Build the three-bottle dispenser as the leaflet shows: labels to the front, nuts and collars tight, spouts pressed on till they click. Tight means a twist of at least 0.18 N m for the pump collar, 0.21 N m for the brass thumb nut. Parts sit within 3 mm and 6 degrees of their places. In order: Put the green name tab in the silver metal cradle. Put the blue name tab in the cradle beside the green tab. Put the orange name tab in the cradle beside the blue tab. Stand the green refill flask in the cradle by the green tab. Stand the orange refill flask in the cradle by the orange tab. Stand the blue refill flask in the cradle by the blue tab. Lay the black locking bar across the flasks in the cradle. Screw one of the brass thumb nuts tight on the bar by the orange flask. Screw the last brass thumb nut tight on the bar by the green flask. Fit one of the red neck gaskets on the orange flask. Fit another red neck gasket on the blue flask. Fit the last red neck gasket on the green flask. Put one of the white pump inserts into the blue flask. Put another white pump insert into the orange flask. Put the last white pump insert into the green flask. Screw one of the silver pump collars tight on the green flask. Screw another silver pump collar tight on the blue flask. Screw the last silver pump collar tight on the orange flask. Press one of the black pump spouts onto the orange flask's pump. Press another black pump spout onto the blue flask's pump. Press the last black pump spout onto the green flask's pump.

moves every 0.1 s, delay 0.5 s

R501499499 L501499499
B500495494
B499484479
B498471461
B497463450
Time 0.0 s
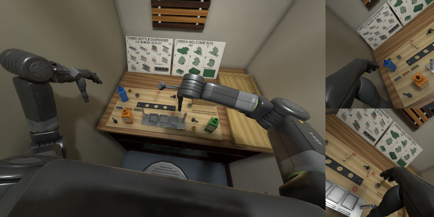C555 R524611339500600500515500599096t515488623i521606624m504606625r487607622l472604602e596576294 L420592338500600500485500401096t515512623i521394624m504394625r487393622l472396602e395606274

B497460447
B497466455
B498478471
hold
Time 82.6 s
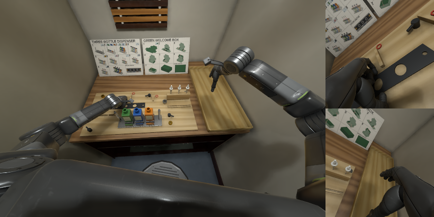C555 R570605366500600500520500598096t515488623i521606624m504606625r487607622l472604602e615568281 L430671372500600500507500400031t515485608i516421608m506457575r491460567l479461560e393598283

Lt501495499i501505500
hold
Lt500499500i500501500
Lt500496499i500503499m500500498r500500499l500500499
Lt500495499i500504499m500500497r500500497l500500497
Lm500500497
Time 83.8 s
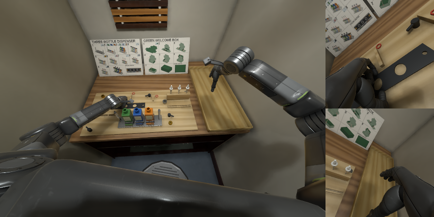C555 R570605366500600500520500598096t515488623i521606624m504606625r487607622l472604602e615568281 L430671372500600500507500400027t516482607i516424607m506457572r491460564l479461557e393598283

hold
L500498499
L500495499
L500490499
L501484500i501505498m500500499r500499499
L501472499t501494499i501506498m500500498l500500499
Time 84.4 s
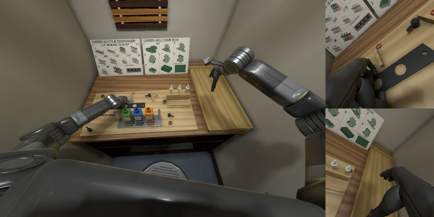C555 R570605366500600500520500598096t515488623i521606624m504606625r487607622l472604602e615568281 L430671372500600500507500400027t516482607i516424608m507456567r490459560l479459554e393598283

L502459498
L505449495m500500497r500499498l500499498e485479502
L509447490e485478502
L515448484
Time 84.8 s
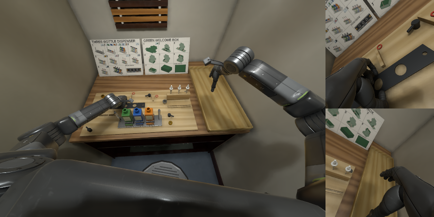C555 R570605366500600500520500598096t515488623i521606624m504606625r487607622l472604602e615568280 L430668371500600500507500400027t516482607i516424608m507456567r490459559l479459554e392597282

L521451479t500494498m500499499r500499498
L529455472
L536461466499501499500
L540471461
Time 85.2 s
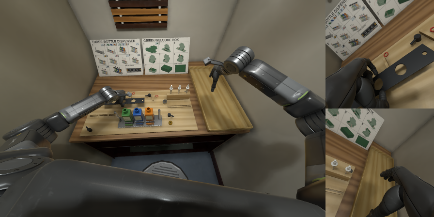C555 R570604365500600500520500598096t515488623i521606624m504606625r487607622l472604602e615568280 L432649370500600501507501400027t517482607i516424608m507456564r490458557l478458552e386589283

L541478459
L541488460
L538499463
L528510473e514515505
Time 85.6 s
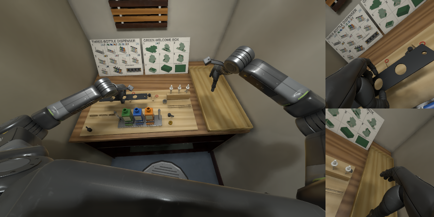C555 R570604366500600500520500598096t515488623i521606624m504606625r487607622l472604602e615568281 L443631359500600501506501400027t517481607i516424608m507455563r490457556l478458551e383585283

L516517484
L505514494
hold
L500500499
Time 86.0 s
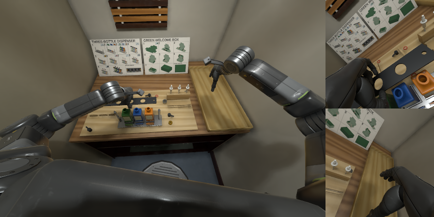C555 R570604366500600500520500598096t515488623i521606624m504606625r487607622l472604602e615568281 L459626344500600500506500400027t517481607i516424608m507455563r490457556l478458551e388590286

Lt499495499
hold
L500499499
L499501499501501500500
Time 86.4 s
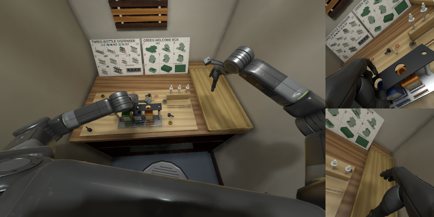C555 R570604366500600500520500598096t515488623i521606624m504606625r487607622l472604602e615568281 L463631340500600500506500400027t517481607i516424608m507455563r490457556l478458551e391593285

L499504498502502499500
L499505498
L500504499
L500504500
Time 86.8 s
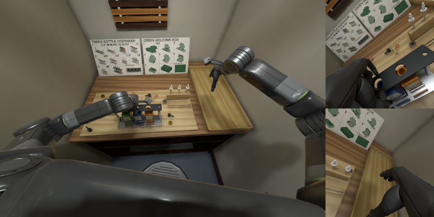C555 R570604366500600500520500598096t515488623i521606624m504606625r487607622l472604602e615568281 L463632340500600500506500400027t516482607i516424608m507455563r490457556l478458551e391593285

L500505499
L500505499
L500504499
L500499499
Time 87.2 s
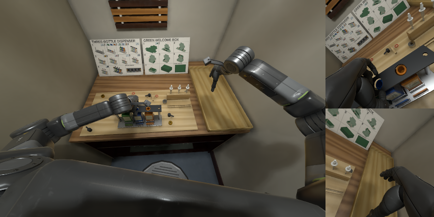C555 R570604366500600500520500598096t515488623i521606624m504606625r487607622l472604602e615568281 L462634340501600501504501400027t516482607i516424608m507455563r490457556l478458551e389593284

hold
L500498499
hold
hold
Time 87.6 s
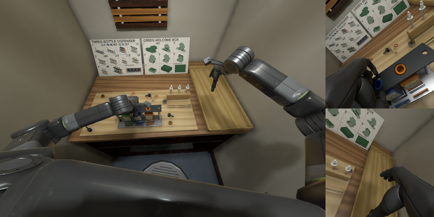C555 R570604366500600500520500598096t515488623i521606624m504606625r487607622l472604602e615568281 L462635340501600502504502400028t516482607i516424607m507455563r490457556l478458551e390594283

hold
hold
L500495499
L501492499
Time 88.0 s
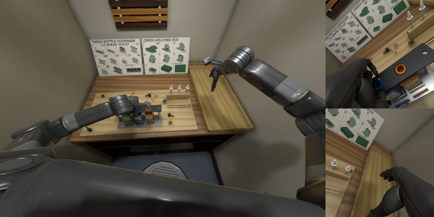C555 R570604366500600500520500598096t515488623i521606624m504606625r487607622l472604602e615568281 L462635340501600501504501400028t516482607i516424607m507455563r490457556l478458551e390594283

L501492499
hold
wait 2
L499499499501500500500
L499499499503499499500
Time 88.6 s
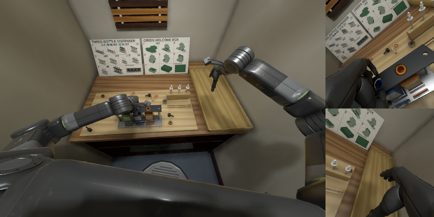C555 R570604366500600500520500598096t515488623i521606624m504606625r487607622l472604602e615568281 L463634340501600501504501400028t516482607i516424607m507455563r490457556l478458551e390594284

L499499499504499498500
L500501499503499498500
L500502499
L500504499
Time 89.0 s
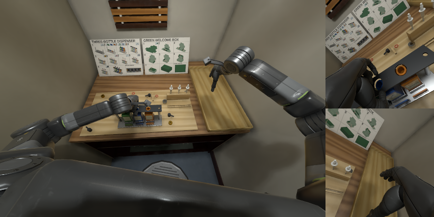C555 R570604366500600500520500598096t515488623i521606624m504606625r487607622l472604602e615568281 L463633340501600502504501400028t516482607i516424607m507455563r490457556l478458551e390593284

L500505499
L500505499
L500504499
L500504499
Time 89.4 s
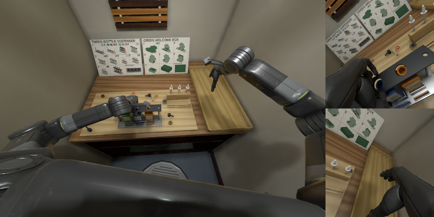C555 R570604366500600500520500598096t515488623i521606624m504606625r487607622l472604602e615568281 L462634340504600506506506400028t516482607i516424607m507455563r490457556l478458551e389594282

L500504499
L500504499
L500504499
L500505499
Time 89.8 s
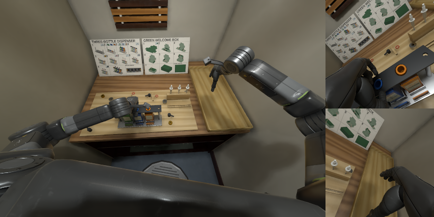C555 R570604366500600500520500598096t515488623i521606624m504606625r487607622l472604602e615568281 L462636340504600506506506400028t516482607i516424607m507455563r490457556l478458551e389595281

L500505499t500496499i501504499
Lt500499500i500501500
L500500499t500501500i500499500
L500500499t499502501i499498500
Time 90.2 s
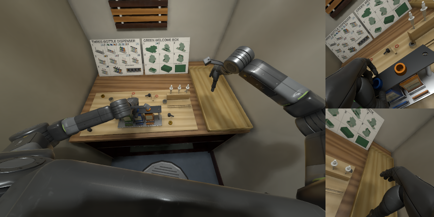C555 R570604366500600500520500598096t515488623i521606624m504606625r487607622l472604602e615568281 L462638340504600506506506400028t516482607i516424607m507455563r490457556l478458551e389595281

Lt499503501i499497500
Lt499503502i499497502
Lt499504503i499497504
L500499499
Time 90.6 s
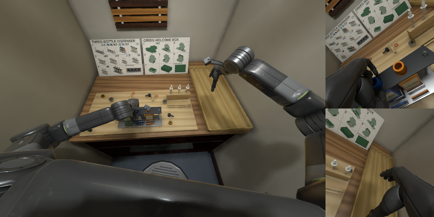C555 R570604366500600500520500598096t515488623i521606624m504606625r487607622l472604602e615568281 L462640340504600506506506400028t516482607i516424608m507455563r490457556l478458551e389596280

L500494499i500499501
L500487499
L500482499m500501503r500501502l500501502
L500482499t501499500m500502507r500501504l500502503
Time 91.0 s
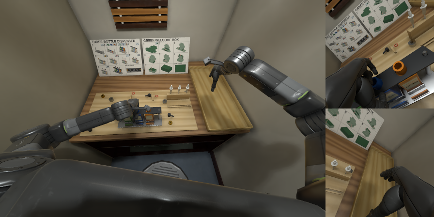C555 R570604366500600500520500598096t515488623i521606624m504606625r487607622l472604602e615568281 L462640340504600506506506400034t515486609i515420610m507455563r490457556l478458551e389596280

L500488499m500502507r500503505l501502506
L500494499m500501507r500501506l500500504
Lm500500505l500500503
Lr500499503l500500502
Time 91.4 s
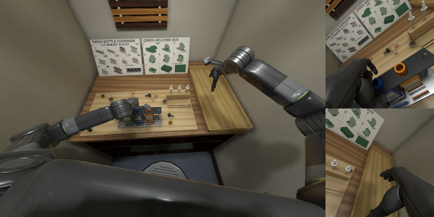C555 R570604366500600500520500598096t515488623i521606624m504606625r487607622l472604602e615568281 L462636340504600506506506400036t514488611i515419611m507455563r490458556l478458552e389595281

Lr500500502
Li500499501
Lt501503505i500495507m499500509
Lt501511511i503486513m498490530
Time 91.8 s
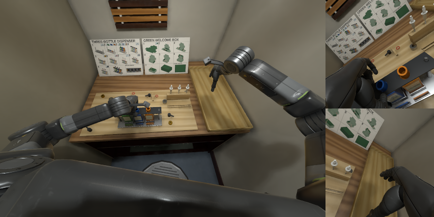C555 R570604366500600500520500598096t515488623i521606624m504606625r487607622l472604602e615568281 L462633340504600506506506400034t515487611i515419611m507457572r490459563l478460557e389594282

Lt499519512i505480511m499463546r500500501
Lt497519507i505482505m500440539l501501501
Lt500514502i506492501m501455520
Lt501506499i504498500m501475502
Lt501503499m501489499
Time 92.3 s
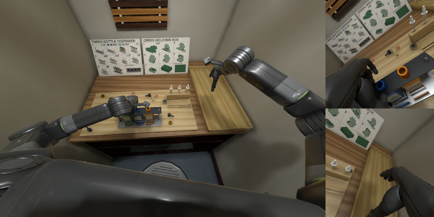C555 R570604366500600500520500598096t515488623i521606624m504606625r487607622l472604602e615568281 L462633340504600506506506400038t516489614i515415616m506457580r490459565l478460558e389594282

Li501499500
hold
hold
hold
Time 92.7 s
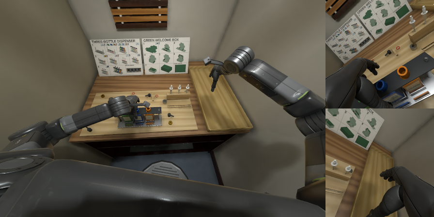C555 R570604366500600500520500598096t515488623i521606624m504606625r487607622l472604602e615568281 L462633340504600506506506400096t515510623i522395624m506402626r490460566l479461559e389594282

hold
Ri501500500r500492501l500499501
Ri502500500m501500500r500462496l502480507
Ri502500500m502500500r502437471l505448498
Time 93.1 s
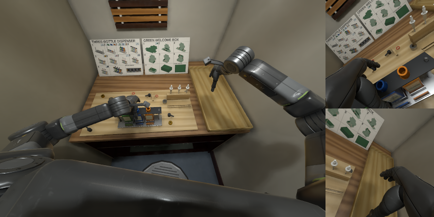C555 R570604366500600500520500598096t515488623i521606624m504606625r487607622l472604602e615568281 L462633340504600506506506400096t515512623i524394624m506393625r490460566l479461559e389594282

Rm502500500r502448450l507438471
Rr502475452l505460452
Rr501496474l502488464
Rl500501483
hold
Rr500500499
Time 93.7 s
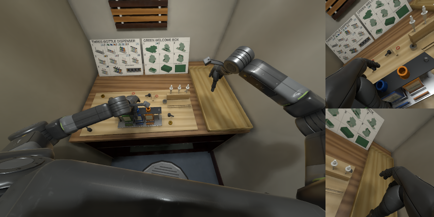C555 R570604366500600500520500598096t515488623i523606624m506606625r489544593l477551599e615568281 L462633340504600506506506400096t515512623i524394624m506393625r490460566l479461559e389594282

Rl500500499
Rt500501500i500497501m500499500 Lt500496501i500501500m500502500
R496502496500498500500t500506501i500490501m500493500 L500492499t500487502i500507501m500507500
R489507493500495500500t500512501i500486501m500488500 L498482500t500482501i500512501m500513500
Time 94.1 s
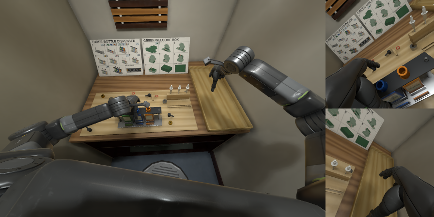C555 R570604366500600500520500598096t515488623i523606624m506606625r490540567l478539561e615568281 L462633340504600506506506400096t515512623i524394624m506393625r490460566l479461559e389594282

R479517487500491500500t500514501i501488500m500488500 L488474507500498500500t500485501i500514501m500513501
R470526482500487500500t500511500i501489500m500488500 L476471515499496500500t500488500i500512500m500513500e486477503
R462534478500484500500t500508500i500489500m500488500 L463477524499495500500t500488500i500511500m500512500
R458538476500482500500t500509500i500489500m500488500 L454487530499494500500t500492500i500511500m500512500
R456539475500481500500t500512500i500495500m500488500 L448500532499493500500t500495500i500511500m500511500
